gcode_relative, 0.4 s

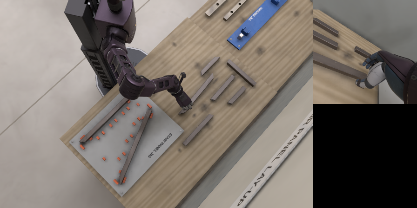R 481 -291 931, 12 12 -99, 79 -61 2, 41, tips 13 12 104, 18 66 105, 3 66 105, -11 66 102, -23 68 92. Base. Camera 410 -692 2347, -6 24 -97, 97 23 0

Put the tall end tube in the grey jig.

G91 G1 X44.6 Y59.0 Z-14.9 A0.3 B0.1 C8.9 S41.7
